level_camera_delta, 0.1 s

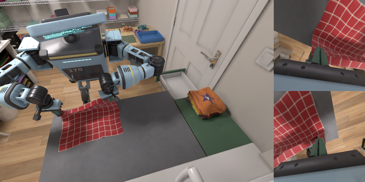R -481 656 432, -5 99 16, -99 -3 -11, 2. L -174 658 536, -5 98 18, -88 4 -47, 2. Base. Camera 1553, 0 73 69, 100 0 0

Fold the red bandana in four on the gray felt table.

R504507480494501499498 L505508481493500498500 B500500500
